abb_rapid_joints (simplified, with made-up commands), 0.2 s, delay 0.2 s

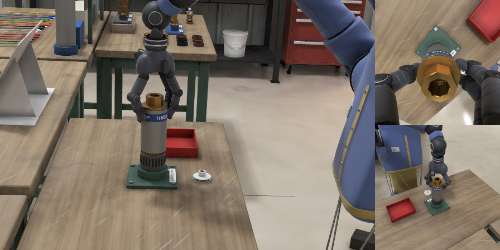R joints 138 4 -123 97 -56 44 -41, 710 122 200, 0 0 -100, -72 -69 0, 60, tips 0 -41 176, 15 42 178, -15 41 178. Torso joints 452. Camera 491 1727 750, 7 -94 -34, -99 -9 5
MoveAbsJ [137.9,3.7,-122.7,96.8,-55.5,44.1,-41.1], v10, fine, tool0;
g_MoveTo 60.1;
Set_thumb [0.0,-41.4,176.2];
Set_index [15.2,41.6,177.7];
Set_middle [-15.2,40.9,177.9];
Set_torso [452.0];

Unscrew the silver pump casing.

MoveAbsJ [142.8,0.9,-129.7,98.1,-44.4,46.9,-84.7], v150, fine, tool0;
g_MoveTo 45.4;
Set_thumb [0.0,-5.8,164.4];
Set_index [15.2,13.8,170.7];
Set_middle [-15.2,13.0,171.0];
